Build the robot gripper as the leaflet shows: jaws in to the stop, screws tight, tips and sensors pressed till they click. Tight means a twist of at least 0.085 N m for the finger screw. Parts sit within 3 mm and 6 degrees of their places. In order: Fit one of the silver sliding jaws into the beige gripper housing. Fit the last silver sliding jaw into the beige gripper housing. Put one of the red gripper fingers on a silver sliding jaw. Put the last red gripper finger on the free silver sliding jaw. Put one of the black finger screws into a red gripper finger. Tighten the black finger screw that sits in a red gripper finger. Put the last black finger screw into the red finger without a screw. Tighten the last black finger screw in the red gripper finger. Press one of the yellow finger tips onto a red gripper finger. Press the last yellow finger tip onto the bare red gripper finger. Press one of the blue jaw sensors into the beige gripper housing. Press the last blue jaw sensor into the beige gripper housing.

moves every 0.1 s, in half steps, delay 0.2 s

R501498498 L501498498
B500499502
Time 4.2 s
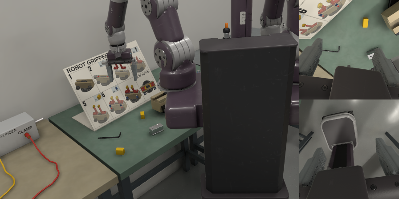C528 R605646544500600499599500489094e606526514 L459641564499600501599501489094e485529528

B501497508
B502494516
R503500497 B503491525
B504488533
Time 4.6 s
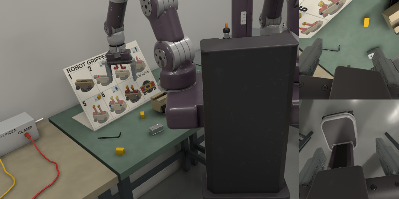C528 R604646545500600499600500491094e606526515 L457641561500600500600500491094e485529527

B505485541
B506483548
B507481555
B508478561
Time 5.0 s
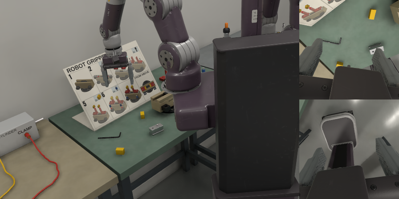C528 R602646551500600499600500503094e607526522 L454641551499600500600501503094e485529520

L503498499 B509476566
B510474572
B510473576
B511472579
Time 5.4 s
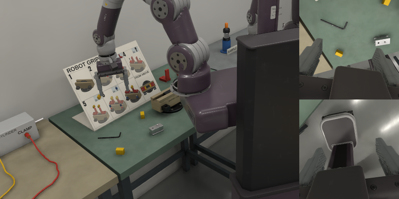C528 R596646561500600499598500522094e606526534 L451641532499600500598500522094e487529507

B512471582
B512470584
B511470584
B511470584
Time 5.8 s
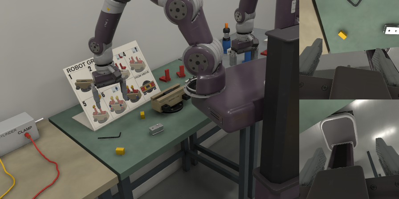C528 R585646572501600499589500545094e602526548 L452641508499600500589500545094e493529493

B512471583
B512471582
B511472579
B510473576
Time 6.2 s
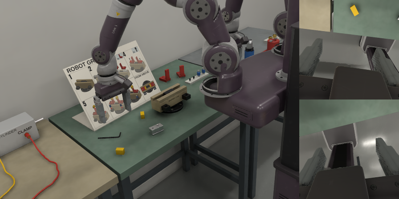C528 R573646580501600499576500565094e595526560 L459641485499600500576501565094e502529481

B509475570
B509477566
B508479561
B507481555
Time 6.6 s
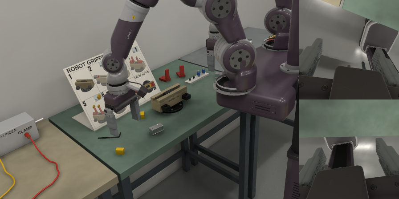C528 R560646584501600500560500580094e586526569 L469641467499600500560501580094e513529472

B506483547
B505485540
B504488533
B503491525
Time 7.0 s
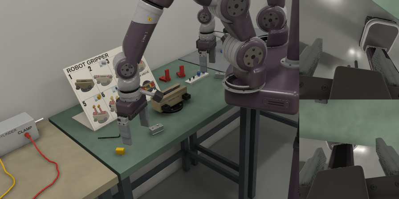C528 R551646585501600500548500588094e579526574 L478641456499600500547501588094e521529467

B502494516
B501497508
hold
hold
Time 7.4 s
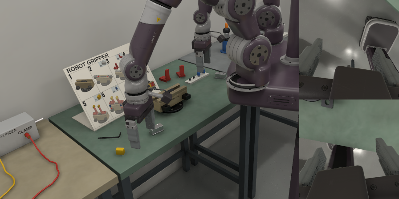C528 R548646585501600500543500590094e576526576 L482641453499600500543501590094e524529466

hold
hold
R522514540500528500480
R540528579500558500500
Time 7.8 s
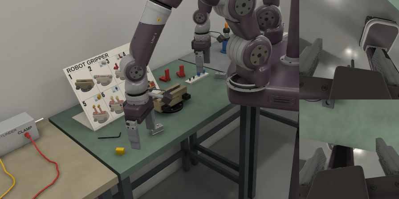C528 R548646585501600500543500590094e576526576 L482641453499600500543501590094e524529466

R548536595500570500500
R547536597502572501500
R548534595502570501500
R548534593503570499500
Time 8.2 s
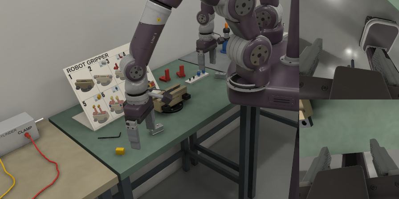C528 R556653603500600499579501561074e576531589 L482641453499600500543501590094e524529466

R548534593504570500500
R548534593504570500500
R549534596503564499500
R548534593503558499500
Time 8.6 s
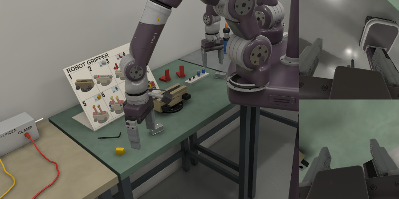C528 R566661622500600499599501514074e580538604 L482641453499600500543500590094e524529466

R545534587503562499500
R541536579503566499500
R529538552503550499500
R515536526503530499500
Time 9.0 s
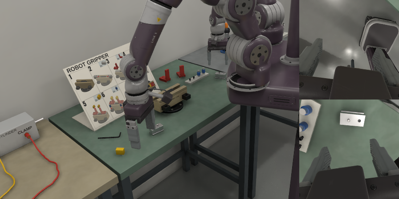C528 R575669641500600499595500469074e586546618 L482641453499600500543501590094e524529466

R507524510503516499500
hold
hold
hold
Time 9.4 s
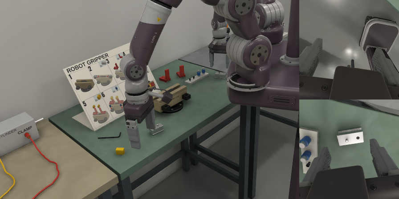C528 R577674644500600500590500456074e586551622 L482641453499600500543501590094e524529466

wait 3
R502498501
hold
R503498499
hold
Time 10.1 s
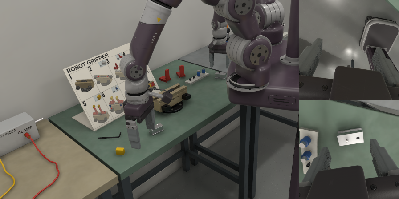C528 R577674644500600500590500456074e586551622 L482641453499600500543501590094e524529466

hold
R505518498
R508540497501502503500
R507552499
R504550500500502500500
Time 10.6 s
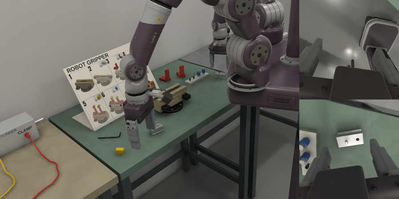C528 R578678644500600500589500455074e586555623 L482641453499600500543501590094e524529466

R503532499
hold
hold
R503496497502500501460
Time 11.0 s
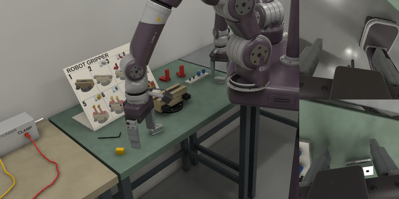C528 R578686644500600500589500454074e585561626 L482641453499600500543501590094e524529466

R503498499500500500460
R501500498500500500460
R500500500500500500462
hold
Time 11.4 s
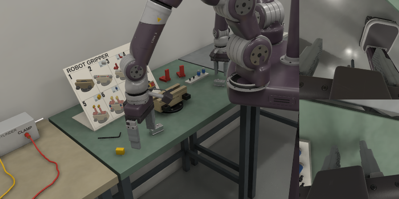C528 R578686644500600500589500454030e585561626 L482641453499600500543501590094e524529466

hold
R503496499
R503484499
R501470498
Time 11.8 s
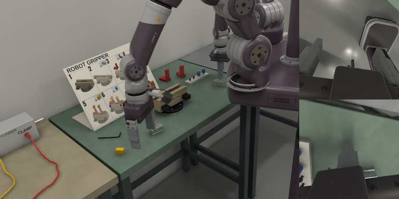C528 R578685644500600500589500454000e585561626 L482641453499600500543501590094e524529466

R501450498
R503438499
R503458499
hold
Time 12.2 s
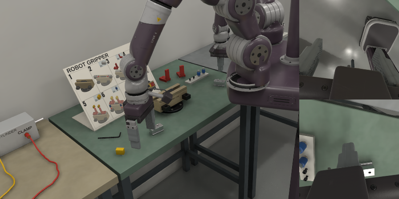C528 R578676644500600500589500454000e586553622 L482641453499600500543501590094e524529466

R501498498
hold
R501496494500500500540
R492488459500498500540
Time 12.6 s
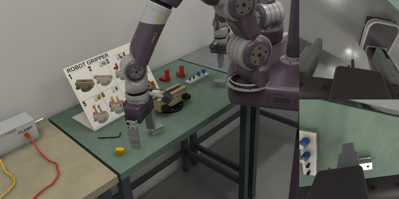C528 R578674644500600500589500454000e587551622 L482641453499600500543501590094e524529466

R482478422500498500540
R477476403500498500540
R477484404500498500534
R485506430
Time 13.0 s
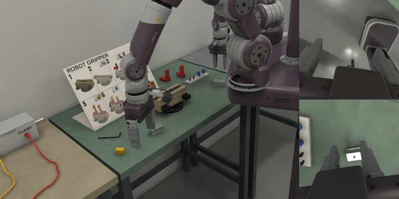C528 R574671631500600501589500455069e583546614 L482641453499600499543501590094e524529466

R492526464497500501500
R498524486e491520500 Le498500499
hold
hold
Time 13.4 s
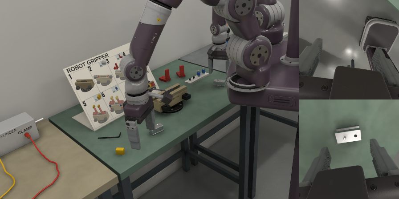C528 R572674621500600500590500456074e579547611 L482641453499600500543501590094e524529466

hold
hold
hold
R504520506500502500500
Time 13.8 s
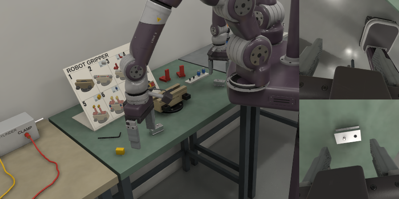C528 R572674621500600500590500456074e579548610 L482641453499600500543501590094e524529466

R506542511500504500500e500542515 Le498500499
R505552509e498552514 Le496500498
R501550503e495548511 Le496498498
R500530500
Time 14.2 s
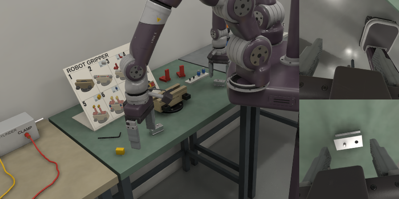C528 R572682622500600499589499454074e578555613 L482641453499600500543501590094e523529466

hold
R503498499
R503498499502500501460
R503500499502500501460
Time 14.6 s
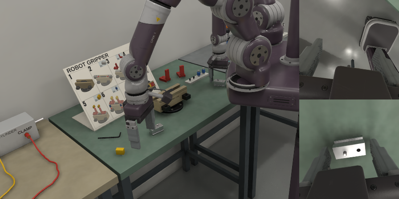C528 R572686622500600500589500454074e578559614 L482641453499600500543501590094e523529466

R502500501500500500460
R503500499500500500490
R503496499500500500490
R502486501500500500490
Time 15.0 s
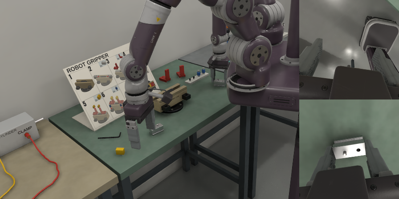C528 R572686622500600500589500454056e578559614 L482641453499600500543501590094e523529466

R502470501e511472485
R503448499e519454471
R503434499e522450464
R501454498e514466478
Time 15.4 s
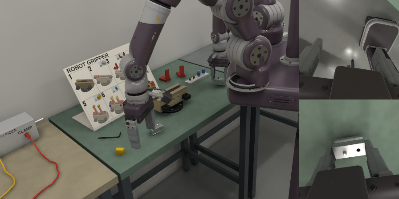C528 R572680622500600500589500454056e580554610 L482641453499600499543501590094e523529466

hold
hold
hold
hold
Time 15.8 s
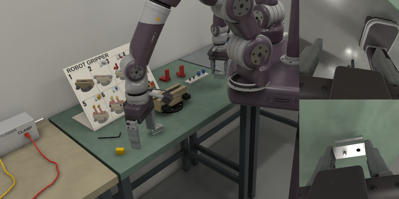C528 R572674622500600500589500454056e582549608 L482641453499600500543501590094e523529466

Re499498502 Le507506503
hold
R503496499
R485482494500480500500
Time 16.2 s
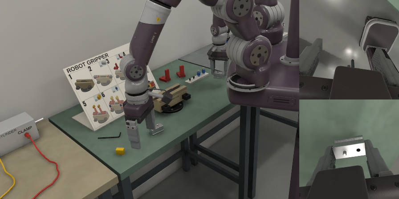C528 R572674622500600500589500454056e582549608 L482641453499600500543501590094e524529466

R460462478500444500500
R434452462500424500500
R413458451500426500500
R402470446498434499500
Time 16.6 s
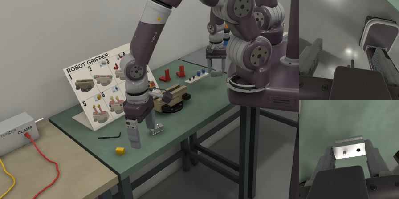C528 R564668618500600501599500486056e578544602 L482641453499600499543501590094e524529466

R397474446497436501500
R399480447497432501500
R403484446499426502500
R427498457499436502500
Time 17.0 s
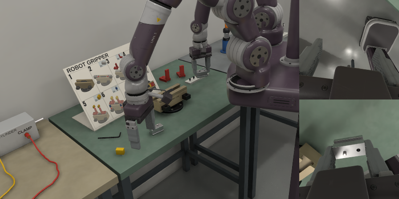C528 R543663607501600501594499535056e567542591 L482641453499600499543501590094e524529466

R457518474498452504500
R483526490497472501500
hold
R502500501499498502500
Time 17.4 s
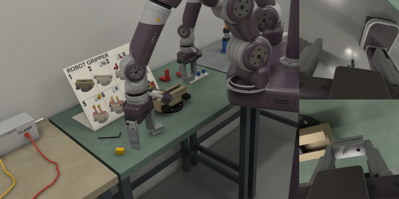C528 R532666601501600500575499566056e560546588 L482641453499600500543501590094e524529466

hold
hold
R502498501
R499500502
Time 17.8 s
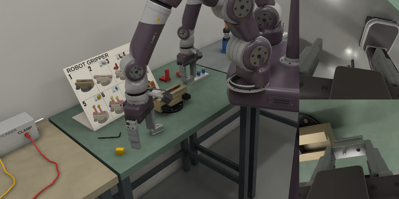C528 R532666601500600500575500567056e560546588 L482641453499600500543501590094e524529466

R496502500
R496504498501502498500
R496504498
R495504498
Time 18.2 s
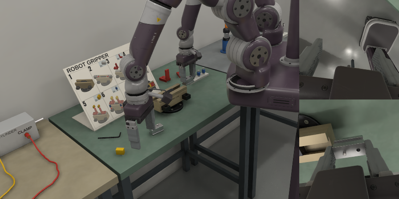C528 R531667601501600500575499566056e559548588 L482641453499600500543501590094e524529466

R495504498
R495502498500502500500
R493498495
R494498493
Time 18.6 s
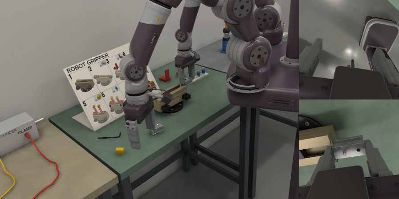C528 R529669601501600500576499565056e558549588 L482641453499600500543501590094e524529466

R494498493
R495496496
hold
hold
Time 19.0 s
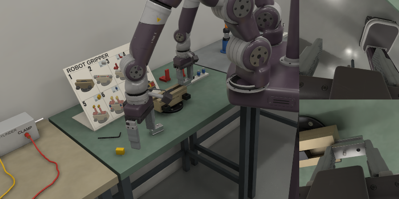C528 R528669599501600500576499565056e557549587 L482641453499600500543501590094e524529466

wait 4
R504498502
hold
hold
hold
R490496489
R477496477
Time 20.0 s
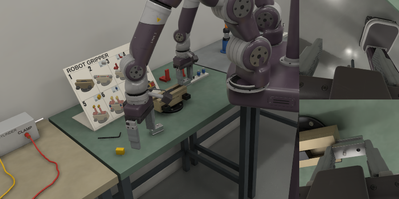C528 R528669599501600500576499565056e557550587 L482641453499600500543501590094e524529466

R473496473
R472498475
R472498475
R474496475
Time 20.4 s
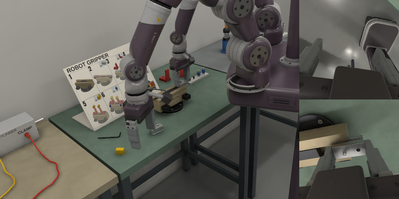C528 R522669594502600500576499565056e554551583 L482641453499600500543501590094e524529466

R481496483
R490496489
hold
hold
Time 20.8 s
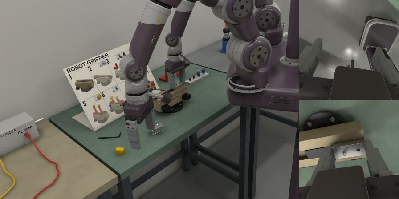C528 R517669590501600500576499565056e552552581 L482641453499600500543501590094e524529466

R500498500500500500516
hold
hold
hold
hold
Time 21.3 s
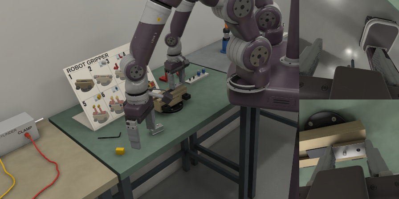C528 R517669590502600500576499565056e552552581 L482641453499600500543501590094e524529466

hold
R504494500
R504472500
R501448494
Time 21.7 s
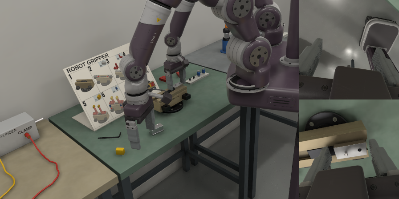C528 R517669590502600500576499565072e552552581 L482641453499600500543501590094e524529466

R486446461499504502503
R470460424500508500500
R459486399500508500500
R455508388500506500500
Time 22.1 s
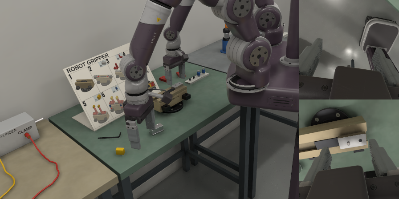C528 R515660585501600500577499564075e554545575 L482641453499600500543501590094e524529466

R455520388497506501500
R457524389497508501500
R459526390497508501500
R459526390497508501500
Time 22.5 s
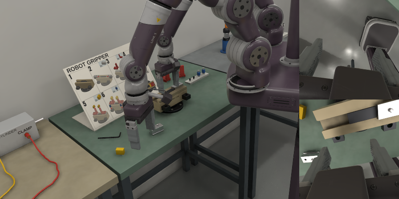C528 R504662561501600501580498559075e548551561 L482641452499600500543501590094e524529466

R455526388497506503500
R456530396498506504500
R469538421498506504500
R482544451
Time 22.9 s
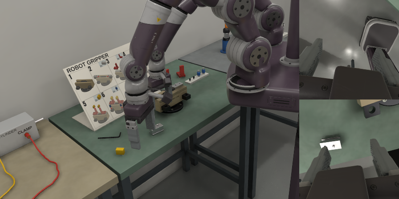C528 R495667538501600501583499555075e542563548 L482641453499600500543501590094e524529466

R494530478497502501500
hold
R502500501
hold
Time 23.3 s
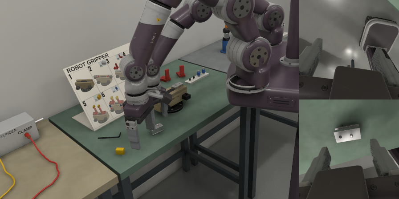C528 R491674529501600501585499553075e540570544 L482641452499600500543501590094e524529466

R502502501
R496520509499500502500
R493538516
R494550513
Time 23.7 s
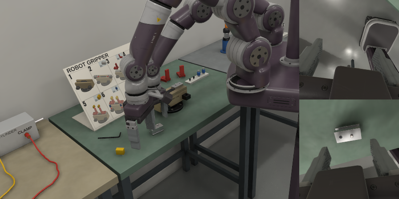C528 R491675529500600500585500553075e539571545 L482641453499600500543501590094e524529466

R499550506
R502530501499500502500
R503508499
hold
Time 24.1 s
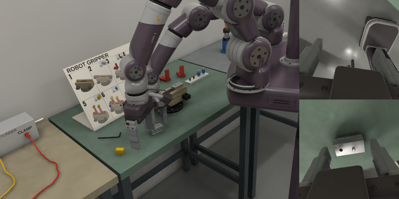C528 R489685531500600500585500553075e537578545 L482641453499600500543501590094e524529466

R504498502500500500460
R504498502500500500460
R502498501500500500460
R502498501500500500490
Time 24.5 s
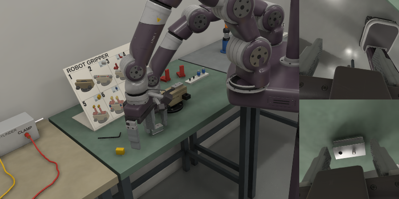C528 R489686531500600500585500553067e537579545 L482641453499600500543501590094e524529466

R502496501499500502490
R502484501499500502490
R502468501
R502446501
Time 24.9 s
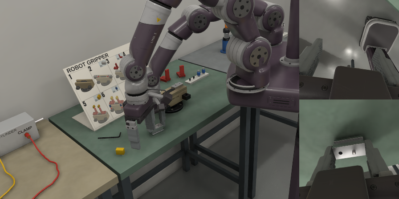C528 R489686531500600500585500553056e537579545 L482641453499600500543501590094e524529466

R504436500
R504454500
R504480502
hold
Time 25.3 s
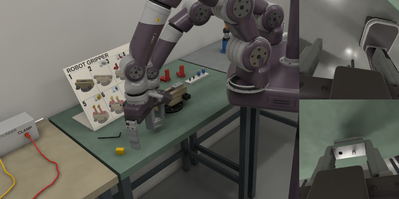C528 R489675531499600499585501553056e539570546 L482641453499600500543501590094e524529466

hold
R495470531500494500500
R490446561500488500500
R486448581500486500500
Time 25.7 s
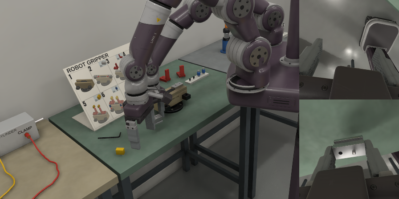C528 R489674532500600500585500553056e539568547 L482641453499600500543501590094e524529466

R486464592503488499500
R483474598503490499500
R481482592502490501500
R487504564500490500500
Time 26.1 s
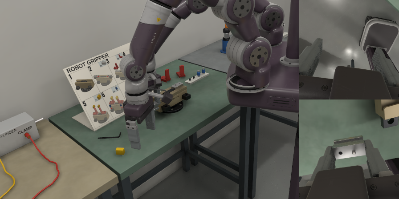C528 R486665549500600500579500561056e539563558 L482641453499600500543501590094e524529466

R496524533
R501522513502496501500
R503506503
hold
